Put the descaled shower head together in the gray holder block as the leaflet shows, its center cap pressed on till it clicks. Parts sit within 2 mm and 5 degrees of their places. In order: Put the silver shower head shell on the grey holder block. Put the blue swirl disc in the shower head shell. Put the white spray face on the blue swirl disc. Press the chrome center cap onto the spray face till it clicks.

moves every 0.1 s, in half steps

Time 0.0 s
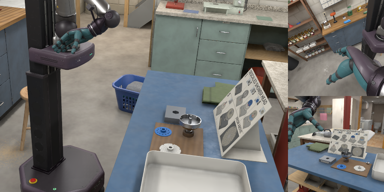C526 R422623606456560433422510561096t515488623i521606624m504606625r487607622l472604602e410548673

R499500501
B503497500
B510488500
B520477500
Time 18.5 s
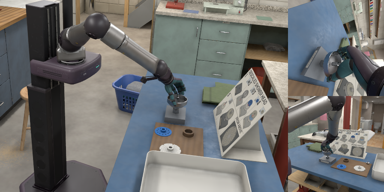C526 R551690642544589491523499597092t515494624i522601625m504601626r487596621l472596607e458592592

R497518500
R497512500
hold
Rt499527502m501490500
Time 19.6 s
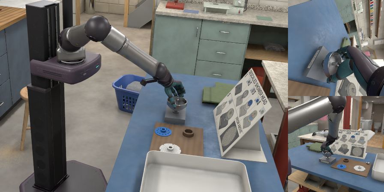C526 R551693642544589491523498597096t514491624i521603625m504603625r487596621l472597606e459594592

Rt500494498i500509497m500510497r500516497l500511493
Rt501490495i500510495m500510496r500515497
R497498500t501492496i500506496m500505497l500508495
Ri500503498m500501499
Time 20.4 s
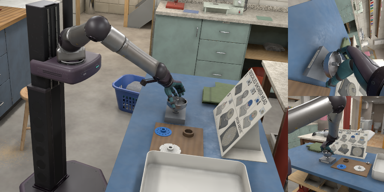C526 R551693642544589491523499597096t515481620i521610622m504612622r487613619l473606601e458594592

Rl500503498
hold
Rl499504497
Rl499502499
R499496501l499502499
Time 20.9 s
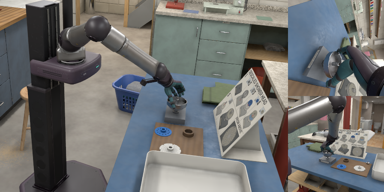C526 R551693642544589491523499597096t515482619i521611622m504612622r487613619l472609599e458594592

R499486501
R499472501
R497450500
R497436500
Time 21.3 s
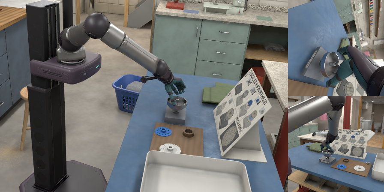C526 R551688642545589491523499597096t515482619i521611622m504612622r487613619l472610599e457592593

R497432500
R499440501
R499460501
hold
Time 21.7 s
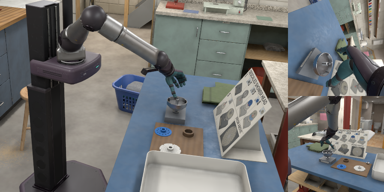C526 R551679642544589491523499597096t515482619i521611622m504612622r487613619l472610599e454585595

hold
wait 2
Ri500502498m500499500
Rt500501501i498500499m500483501r500492502
Rt500503503i496498501m500453490r500459498l502479508
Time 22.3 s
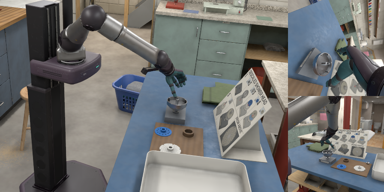C526 R551678642544589491523499597096t515482620i519609623m504600623r487606620l472609599e454585595

Rt500506503i495497501m501440468r502433473l505446502
Ri496497501m502455455r503443454l507434474
Rt500503501r503474457l505457455
Rm501495485
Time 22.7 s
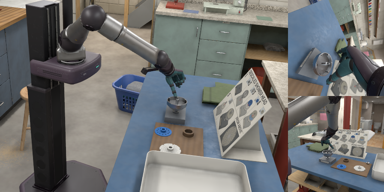C526 R551678642544589491523499597072t515488623i515606624m506544578r490540574l479539569e454585595

Rm501499495l500499484
Rr500500494l500500495
R496498493500502500500t500516502i500489502l500500497
R489498480500508500500t500517502
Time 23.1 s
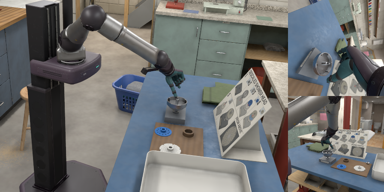C526 R551678642544589490524499597059t515497625i515598625m506544575r490540566l478539560e454585595

R482498459499514499500t500514501i500486501
R470498436499522499500t500510500i500489500
R462502416497530500500t500510500i500490500
R456508402497536500500t500512500i500490500
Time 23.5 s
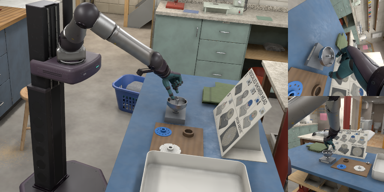C526 R546679631543589484536499593037t515512625i515584626m506544575r490540566l478539559e447582593

R454518394497538500500t500510500i500489500
R452530390499538499500t500498500i500497500
R454542394499536499500t501508498i501490498m500500498r500500499l501500499
R456554405499536499500t500503500i500496500m499500500r500501500l501500500
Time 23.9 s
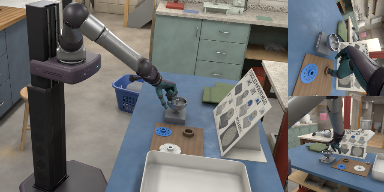C526 R538684612539589474556500583024t515520624i515573625m506544574r490540566l479539559e438582590

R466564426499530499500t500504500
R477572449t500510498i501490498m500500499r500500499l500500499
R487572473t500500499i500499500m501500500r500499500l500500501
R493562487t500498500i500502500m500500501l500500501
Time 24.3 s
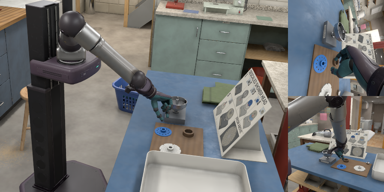C526 R535696603536588470564500577017t515524623i516569625m506543573r490540566l479539559e435590585

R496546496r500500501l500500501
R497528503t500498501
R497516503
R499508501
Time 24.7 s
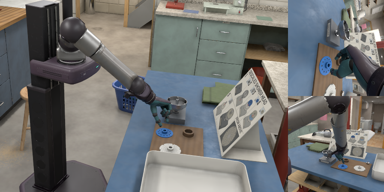C526 R535701603536588470564500577022t515521625i516572625m506543575r490540566l479539560e436595583

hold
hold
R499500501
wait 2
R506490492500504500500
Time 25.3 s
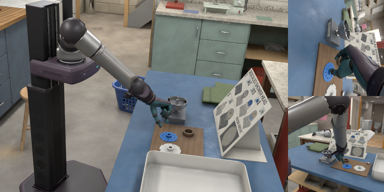C526 R535702603536588470564500577022t515521625i516572625m506543575r490540566l479539560e436595583

R513482479500506500500
R523480460497510500500
R528486449497514500500
R527500453
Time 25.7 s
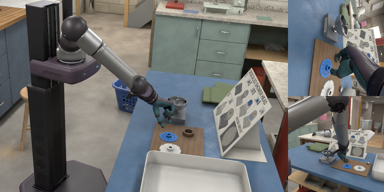C526 R538699597535588467568501573022t515521625i516572625m506543575r490540566l479539560e438593584

R520510466500508500500
R510514482
R503512494
R500508500
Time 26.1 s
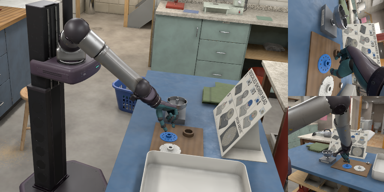C526 R541701593533588466570501571022t515521625i516572625m506543575r490540566l479539560e440596583

R499506501
hold
hold
hold
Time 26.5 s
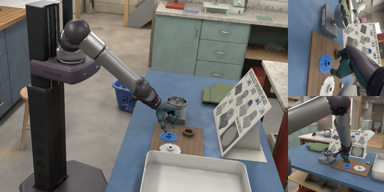C526 R541702593533588466570501571022t515521625i516572625m506543575r490540566l479539560e440596583

R499510501500500497500
R499520501
R499530501
R499534501
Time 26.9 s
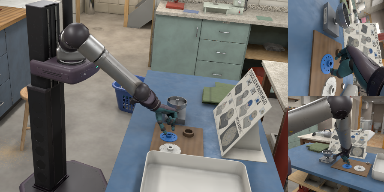C526 R541706593534588466570500571022t515521625i516572625m506543575r490540566l479539560e440600582

R499532501
R499528501
hold
R499508501
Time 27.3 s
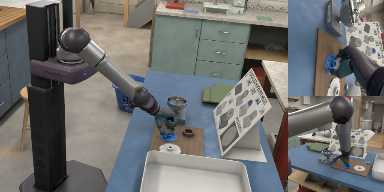C526 R541710593534588466570500571022t515521625i516572625m506543575r490540566l479539560e440604580

hold
Rt500506500i499495500
Ri500490500
Rt501506500i500496500
Rt501505500i500495500
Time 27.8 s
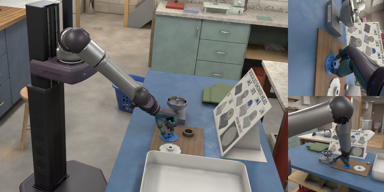C526 R541710593534588466570500571014t514526625i515566625m506543574r490540566l479539560e440604580

Rt501501500i500498500
Rt502514496i502486496m500500498r500501498l500500498
R499498501t503525491i504475490m500500497r500500497l501500497
R499488501t504528490i505473489m500500497r500500497
R499474501t503522492i504477491m500500497r500500497l501501497
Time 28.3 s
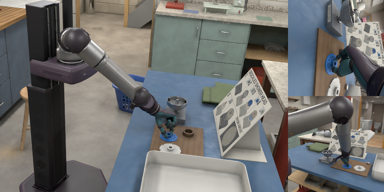C526 R541710593534588466570500571008t515530624i515563625m506543572r490540564l479539557e440604580

R499464501t501513496i503485496m500500497r500500497
R497464503t500509498i502491498m500500497r500500497l500500498
R499474501t499508498m500500497r500500497l500500498
Rt500507498i501491497m500500497l500500498
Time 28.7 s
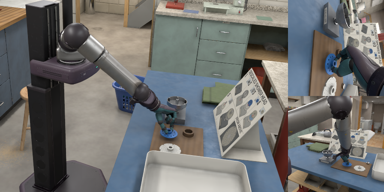C526 R540704593534588466570500571010t515529624i516564625m506543568r491540560l479540554e439599582

Ri500492498m500500497r500501497l500501498
Rt500507498i500493498m500500497l500501498
R499498501i501493498
Ri501492498m500501498r499501499l500501499
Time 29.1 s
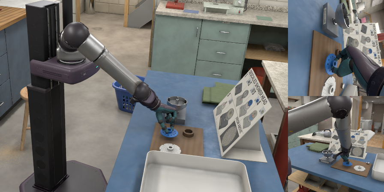C526 R541704593534588466570500571010t515529624i515564625m506543564r491541557l479541552e439599582

R497490503
R499474504
R500446508t500508498r500501499
R503418517499498499500
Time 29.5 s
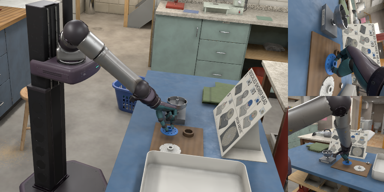C526 R541700593534588466571500571011t515529624i515564625m506544563r490542556l478541551e439596583

R507400535
R511396559499496499500
R518404586
R522418608501496499500
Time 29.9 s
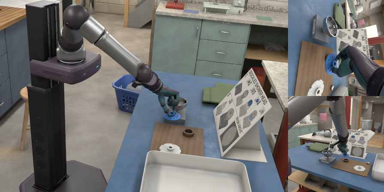C526 R542684601536587466569500572011t515529624i515564625m506544563r490542556l478541551e439582591

R525432622500496497500
R527444629
R529452632499496499500
R529460632499496499500
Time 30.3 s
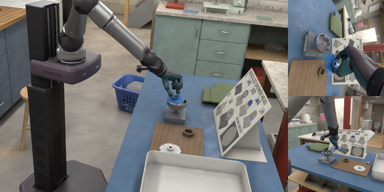C526 R547674622537587467568499574011t515529624i515564625m506544563r490542556l478541551e446570604

R525474622
R520494602
R514514574501498499500
R507530544
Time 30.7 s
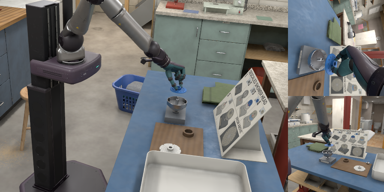C526 R552672640538586467567499574011t515529624i515564625m506544563r490542556l478541551e455564616

R501532518
R499524507e518518487
R497516500e511512489
R497508500499500499500e507508493
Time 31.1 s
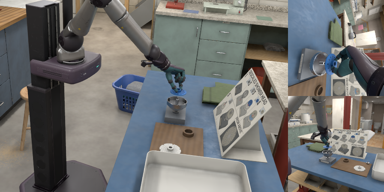C526 R552676643538587468566498575011t515529624i515564625m506544563r490542556l478541551e459567615

Re504506496
hold
hold
hold
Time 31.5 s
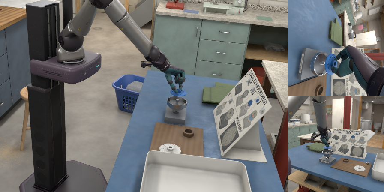C526 R552677643539586467566499575011t515529624i515564625m506544563r490542556l478541551e459567615

hold
hold
hold
R499500499
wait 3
R496512499501498501500
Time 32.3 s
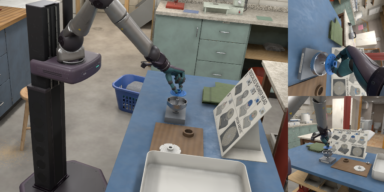C526 R552677643539586467566499575011t515529624i515564625m506544563r490542556l478541551e459567614

R496524499500496503500
R496536499
R496540499501498501500
R496540501
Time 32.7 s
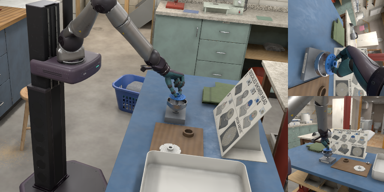C526 R552683643538587468565499576011t515529624i515564625m506544563r490542556l478541551e462571612

R497538500t499507498i502491497r500501500
R497536500
R497534500
R497530500t501510498i501491498m500501500
